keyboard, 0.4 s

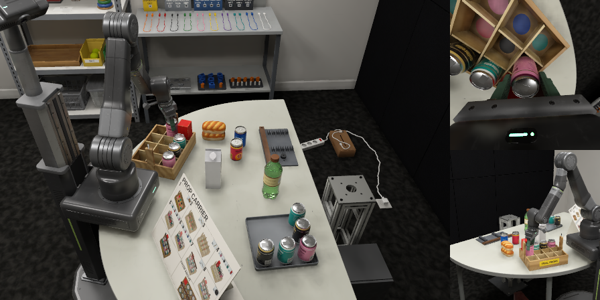R -240 1062 1415, 11 99 6, -47 0 88, 57. Base. Camera 1184, 1 65 76, 100 -2 0

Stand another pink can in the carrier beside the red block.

> f25 x10
